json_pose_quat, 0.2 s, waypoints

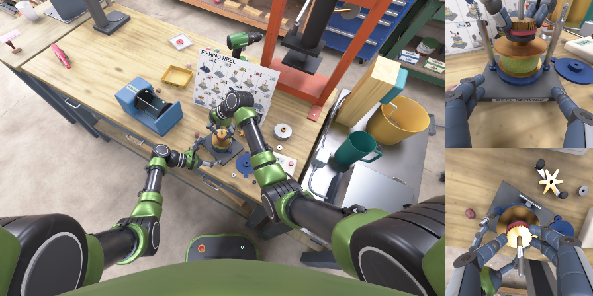R 573 -10 1019, 0 -4 -100, -23 -97 4, 32, tips 0 -25 145, 12 24 147, -12 24 146. L 532 42 934, 57 -69 -45, -79 -61 -7, 110, tips 0 63 146, 12 -63 147, -12 -64 147. Base. Camera 94 -1 1802, 46 -1 -89, -2 -100 0
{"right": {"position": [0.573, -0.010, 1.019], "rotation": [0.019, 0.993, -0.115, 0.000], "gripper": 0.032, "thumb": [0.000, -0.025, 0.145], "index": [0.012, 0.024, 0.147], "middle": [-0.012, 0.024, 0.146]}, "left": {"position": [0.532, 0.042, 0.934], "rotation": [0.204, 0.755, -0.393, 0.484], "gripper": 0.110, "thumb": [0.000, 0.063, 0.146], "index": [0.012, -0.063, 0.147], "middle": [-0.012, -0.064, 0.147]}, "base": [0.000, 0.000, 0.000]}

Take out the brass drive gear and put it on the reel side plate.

{"right": {"position": [0.574, -0.009, 1.022], "gripper": 0.017, "thumb": [0.000, -0.017, 0.143], "index": [0.012, 0.018, 0.145], "middle": [-0.012, 0.018, 0.145]}, "left": {"position": [0.529, 0.042, 0.923], "rotation": [0.196, 0.758, -0.400, 0.477], "thumb": [0.000, 0.064, 0.146], "middle": [-0.012, -0.063, 0.148]}}
